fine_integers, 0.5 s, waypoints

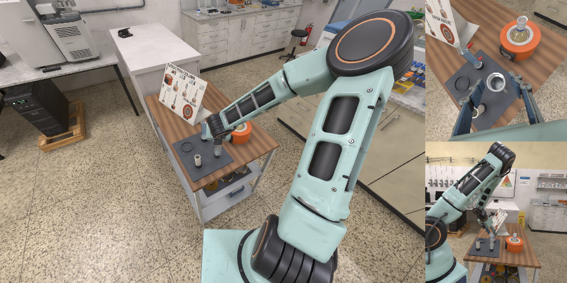R 522 124 178, 55 0 -83, -2 -100 -1, 64. Camera -3 137 765, 65 2 -76, 2 -100 0
52249,12389,17824,-30061,282,-9105,6392

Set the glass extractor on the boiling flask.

52229,12411,17860,-30051,237,-9134,3312
